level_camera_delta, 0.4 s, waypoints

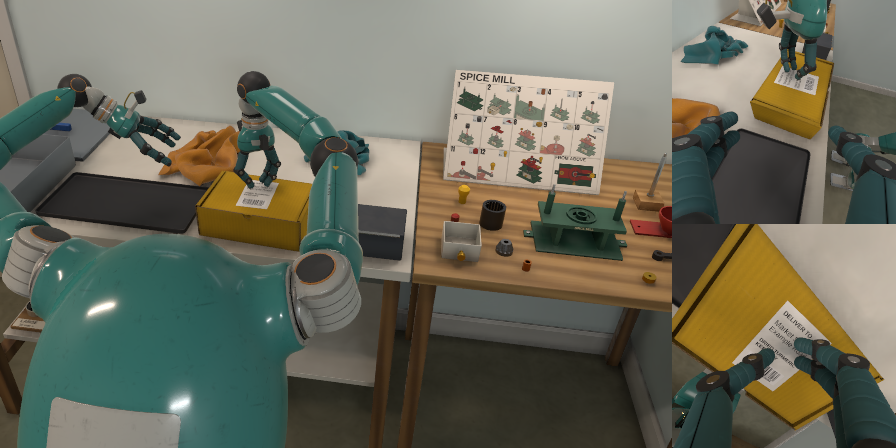R -166 789 1300, -1 100 -2, 81 2 59, 21, tips 0 -19 145, 12 19 147, -12 19 147. L -372 715 1310, 79 62 4, 9 -6 -99, 100, tips 0 59 146, 12 -58 147, -12 -58 147. Base. Camera 1702, 2 57 82, 100 -3 0

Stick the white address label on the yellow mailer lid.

R502506516502527498501t500499500i500500500m500500500 L500500500500500500501t500499500i500500500m500501500
